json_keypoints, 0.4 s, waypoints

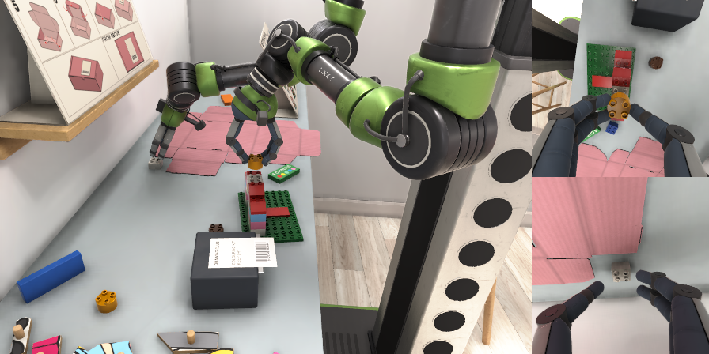R 578 -237 807, 41 1 -91, -3 100 0, 44, tips 0 -31 145, 12 30 146, -12 30 146. L 308 -31 904, -2 1 -100, 98 18 -2, 22, tips 0 20 144, 12 -21 146, -12 -18 146. Base. Camera 254 698 1281, 3 -86 -50, -100 -6 3
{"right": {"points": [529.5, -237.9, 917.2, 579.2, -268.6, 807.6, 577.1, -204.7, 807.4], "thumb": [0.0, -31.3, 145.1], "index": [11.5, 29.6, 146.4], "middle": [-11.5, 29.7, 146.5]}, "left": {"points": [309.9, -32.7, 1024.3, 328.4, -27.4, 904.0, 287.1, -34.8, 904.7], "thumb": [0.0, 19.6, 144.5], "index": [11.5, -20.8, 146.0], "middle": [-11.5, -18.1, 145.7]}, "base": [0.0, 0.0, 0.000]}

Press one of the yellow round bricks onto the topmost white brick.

{"right": {"points": [529.6, -238.0, 917.1, 579.2, -268.5, 807.5, 577.1, -205.0, 807.3], "thumb": [0.0, -31.4, 145.1], "index": [11.5, 29.8, 146.4], "middle": [-11.5, 29.8, 146.4]}, "left": {"points": [312.8, -34.4, 999.7, 321.5, -29.3, 879.4, 294.6, -33.8, 880.4], "thumb": [0.0, 1.5, 137.4], "index": [11.5, -1.9, 139.0], "middle": [-11.5, -4.3, 140.8]}, "base": [0.0, 0.2, 0.000]}
